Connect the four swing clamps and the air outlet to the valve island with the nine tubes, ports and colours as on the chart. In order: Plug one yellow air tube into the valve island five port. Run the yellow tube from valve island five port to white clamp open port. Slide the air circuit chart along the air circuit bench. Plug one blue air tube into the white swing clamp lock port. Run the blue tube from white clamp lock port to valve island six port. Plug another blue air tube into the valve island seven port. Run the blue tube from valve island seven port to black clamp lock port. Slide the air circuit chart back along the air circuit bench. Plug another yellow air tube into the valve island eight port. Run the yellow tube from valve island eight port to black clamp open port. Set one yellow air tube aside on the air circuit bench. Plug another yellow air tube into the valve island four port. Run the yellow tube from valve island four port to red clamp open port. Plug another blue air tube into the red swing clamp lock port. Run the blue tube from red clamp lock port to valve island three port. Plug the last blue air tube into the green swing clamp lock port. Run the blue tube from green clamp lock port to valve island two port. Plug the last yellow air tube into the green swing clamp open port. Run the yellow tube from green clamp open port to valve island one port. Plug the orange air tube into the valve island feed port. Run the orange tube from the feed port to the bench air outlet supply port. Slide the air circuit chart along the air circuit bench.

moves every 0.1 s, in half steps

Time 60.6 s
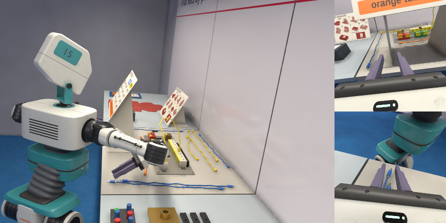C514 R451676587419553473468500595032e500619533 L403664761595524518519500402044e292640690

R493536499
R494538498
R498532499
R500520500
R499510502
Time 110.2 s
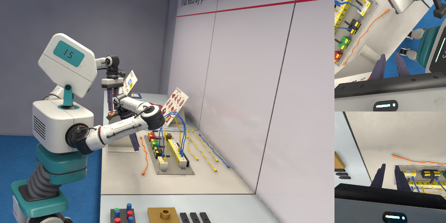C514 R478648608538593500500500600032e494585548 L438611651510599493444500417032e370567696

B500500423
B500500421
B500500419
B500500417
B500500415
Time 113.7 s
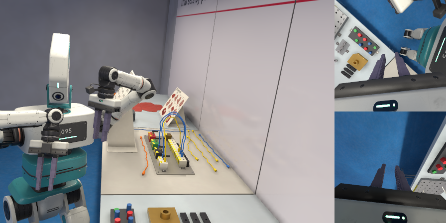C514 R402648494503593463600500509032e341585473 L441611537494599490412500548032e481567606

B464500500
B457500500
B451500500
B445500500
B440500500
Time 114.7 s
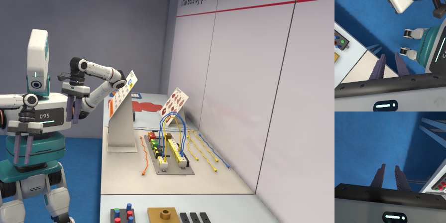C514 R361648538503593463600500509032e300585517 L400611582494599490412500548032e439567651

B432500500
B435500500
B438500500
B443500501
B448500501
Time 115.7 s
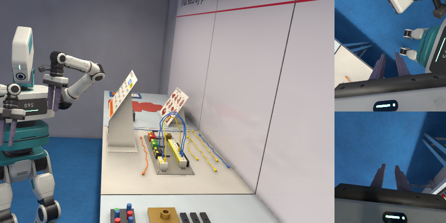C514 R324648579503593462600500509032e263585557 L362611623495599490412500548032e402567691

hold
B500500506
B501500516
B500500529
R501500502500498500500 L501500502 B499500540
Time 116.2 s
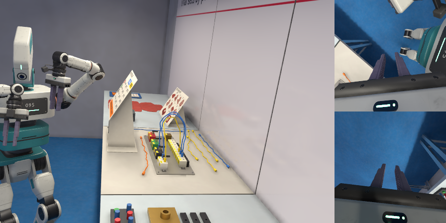C514 R330648581506593463599500516032e268585557 L366611627495599490409500542032e401567697

L501500503 B499500550
B499500559
B500500567
B500500572
L502500501 B500500575
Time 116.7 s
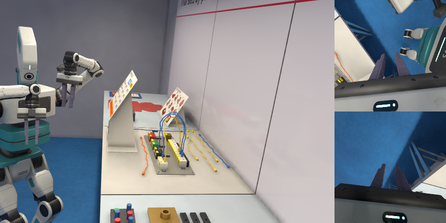C514 R352648593515593466592500540032e296585554 L376611646498599489402500519032e394567721

B500500577
B500500577
B500500575
B500500571
B500500565
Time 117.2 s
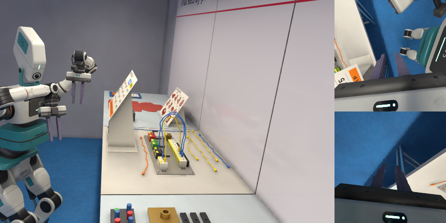C514 R374648612524593471577500564032e331585559 L382611670501599488400500491032e377567747

B500500558
L499500498 B500500549
B500500539
B500500527
B500500516
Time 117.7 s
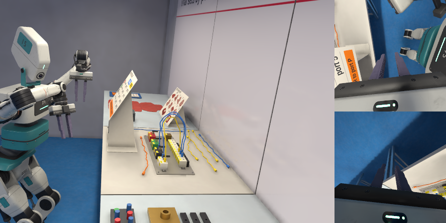C514 R383648625528593475566500575032e351585567 L382611683503599489403500476032e364567760

R499500498 L501500497
hold
hold
hold
hold
R501502506505508504500 L480504524500506500500
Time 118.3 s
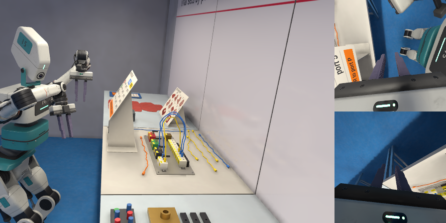C514 R383648625528593475566500575032e352585568 L382611683503599489403500476032e364567761

R501504513508518509500 L459508548503512501500
R501504521512526512500 L445510567503516501500
R502506522515530512500 L435510575503518501500
R503508524515530512500 L430510578505518501500
R504506526516530511500 L428508577508516502500e464514557
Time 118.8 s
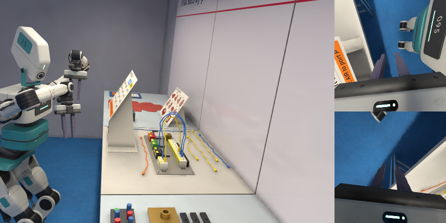C514 R383649630513597481582500558032e355587570 L367614700502600491401501490032e358572777

R504506526518530510500 L431506575511516503500e462510549
R505508527518530510500 L435504570511516503500
R506510529520530509500 L445504559511512503500
R506512534520530506500 L456504548508510502500
R506512534520528506500 L475502525
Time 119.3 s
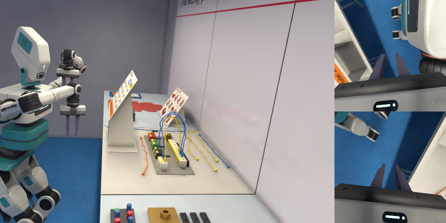C514 R385652638501600497595500532032e357590571 L351616718501600499400501502032e349575789

R510514536522528505507 L491500508
R512516539524528504500
R511518540523528503500e499514491
R512520542523528503500e496510490
R513520541523528500507e498518489
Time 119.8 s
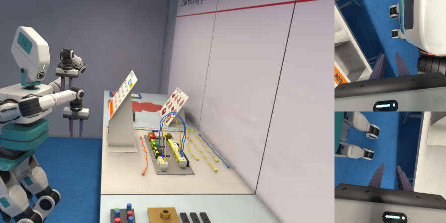C514 R388656649499598517600500506039e358594569 L350615719500600499400500503032e349576789

R514520543523528500500e499524487
R514520543525528499500
R516518542524530497500
R518516541523530495510
R519514542522528494500
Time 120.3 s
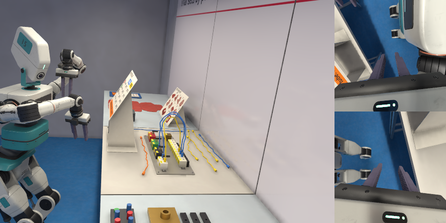C514 R392662660508592537598500478056e358600566 L350615719500600499400500503032e349576789

R519512542521528492500
R521510541521530492500
R522506543519530493500
R522504543518530491500
R523502542517532490500e514492519
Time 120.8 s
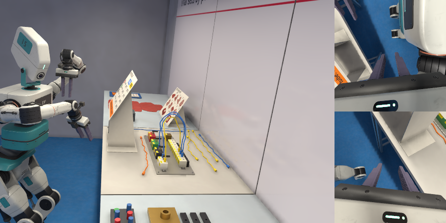C514 R398664671524584548589500454056e360602567 L350615719500600499400500503032e349576789

R523498542517532490500e518490526
R525496541516532488500
R525494541514532489500
R527492540512532488500
R528488542512534488500
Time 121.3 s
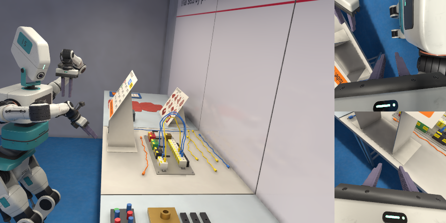C514 R405663683550573547570499428056e367602577 L350616719500600500400500503032e349576789

R528488542512534485500
R527488540512534485500e535508572
R525488537509534485500
R525490534507532484500
R523492530508532483500
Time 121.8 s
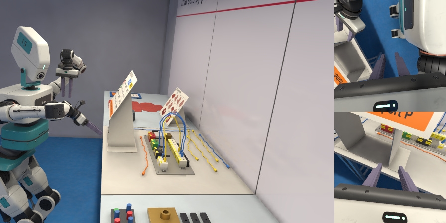C514 R412660694572561535544499410056e376604598 L350615719500600500400500503032e349576789

R520494525508532483500
R516494523506530482500
R512498516505524485500
R506498510504518488500
R504498502500510493500
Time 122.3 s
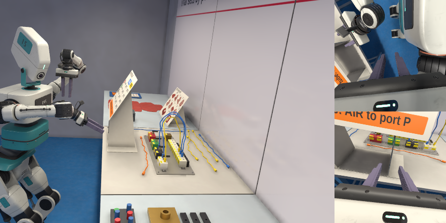C514 R416659699585549519522500402056e379608617 L350616719500600500400500503032e349576789

hold
R500500500
hold
R504502502
R525514506e500500500
R547528509
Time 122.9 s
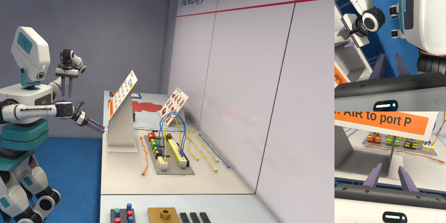C514 R418660700587547516519499402056e379608619 L350616719500600499400500503032e349576789

R563534511
R567538513
R568536515
R567536513
R561532512e501522513
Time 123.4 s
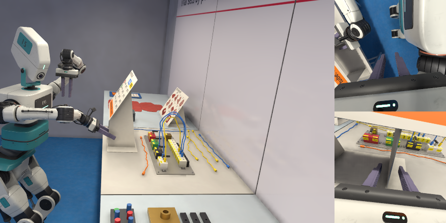C514 R435669703587547516519499402056e380615620 L350615719500600499400500503032e349576789

R550528509e500514512
R529516506
hold
hold
R500500500502500499460 L500500500
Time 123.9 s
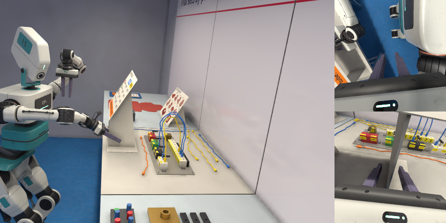C514 R443674704587547517519499402056e380617622 L350615719500600499400500503032e349576789

R500500500502500499460
R500500500500500500460
hold
R500500500500500500460
R500500500500500500472
